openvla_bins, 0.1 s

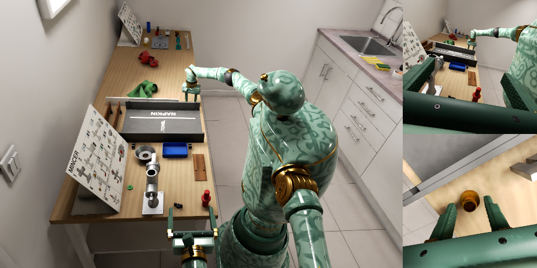R -68 -211 1747, -6 76 65, -98 -16 9, 46. L -31 236 813, -8 -65 76, 99 1 12, 110. Base. Camera 1811, 8 -76 -65

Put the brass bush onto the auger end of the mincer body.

128 129 129 128 128 128 106 128 128 128 128 128 128 255 128 128 128
